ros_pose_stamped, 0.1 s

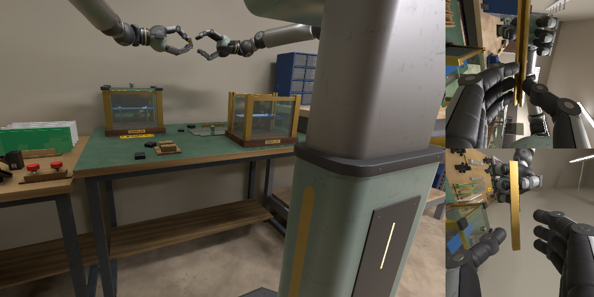R 676 13 1178, -1 100 -1, -1 1 100, 36, tips 0 -28 144, 23 26 146, 0 26 146, -23 26 146. L 620 89 1171, 1 -100 -2, 1 -2 100, 7, tips 0 12 144, 23 -10 146, 0 -13 147, -23 -11 146. Base. Camera -325 355 1027, 87 -40 -29, -41 -91 3
right_pose: {position: {x: 0.6760, y: 0.0135, z: 1.1777}, orientation: {x: 0.009, y: -0.711, z: -0.703, w: 0.001}}
right_gripper: {position: 0.0363}
right_thumb: {thumb_x: 0.0000, thumb_y: -0.0276, thumb_z: 0.1444}
right_index: {index_x: 0.0230, index_y: 0.0263, index_z: 0.1462}
right_middle: {middle_x: 0.0000, middle_y: 0.0264, middle_z: 0.1460}
right_ring: {ring_x: -0.0230, ring_y: 0.0262, ring_z: 0.1462}
left_pose: {position: {x: 0.6203, y: 0.0895, z: 1.1709}, orientation: {x: 0.716, y: 0.006, z: -0.001, w: 0.698}}
left_gripper: {position: 0.0068}
left_thumb: {thumb_x: 0.0000, thumb_y: 0.0116, thumb_z: 0.1437}
left_index: {index_x: 0.0230, index_y: -0.0101, index_z: 0.1458}
left_middle: {middle_x: 0.0000, middle_y: -0.0130, middle_z: 0.1474}
left_ring: {ring_x: -0.0230, ring_y: -0.0111, ring_z: 0.1462}
base: {forward: 0.0000, left: 0.0000, turn_left: 0.000}

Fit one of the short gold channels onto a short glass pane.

right_pose: {position: {x: 0.6777, y: 0.0163, z: 1.1788}, orientation: {x: 0.001, y: -0.706, z: -0.708, w: 0.007}}
right_gripper: {position: 0.0375}
right_thumb: {thumb_x: 0.0000, thumb_y: -0.0287, thumb_z: 0.1446}
right_index: {index_x: 0.0230, index_y: 0.0269, index_z: 0.1463}
right_middle: {middle_x: 0.0000, middle_y: 0.0270, middle_z: 0.1461}
right_ring: {ring_x: -0.0230, ring_y: 0.0268, ring_z: 0.1463}
left_pose: {position: {x: 0.6227, y: 0.0894, z: 1.1747}, orientation: {x: 0.708, y: 0.009, z: -0.002, w: 0.707}}
left_gripper: {position: 0.0000}
left_thumb: {thumb_x: 0.0000, thumb_y: -0.0114, thumb_z: 0.1318}
left_index: {index_x: 0.0230, index_y: 0.0009, index_z: 0.1410}
left_middle: {middle_x: 0.0000, middle_y: 0.0060, middle_z: 0.1384}
left_ring: {ring_x: -0.0230, ring_y: 0.0023, ring_z: 0.1403}
